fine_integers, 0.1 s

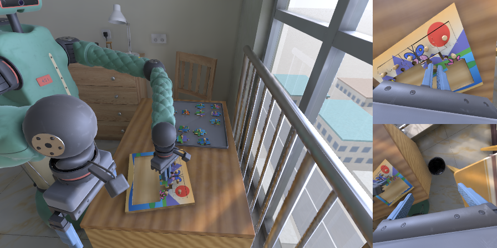R 828 -596 324, 0 0 -100, 0 -100 0, 110. L 839 -252 62, 0 0 -100, -32 -95 0, 10. Base. Camera 1052 -780 702, -21 80 -56, 96 26 2
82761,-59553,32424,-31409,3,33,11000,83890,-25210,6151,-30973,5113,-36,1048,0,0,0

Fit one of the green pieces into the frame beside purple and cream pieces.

82760,-59500,32456,-31419,0,16,11000,83756,-25591,6044,-31012,5435,14,46,0,-8,-1
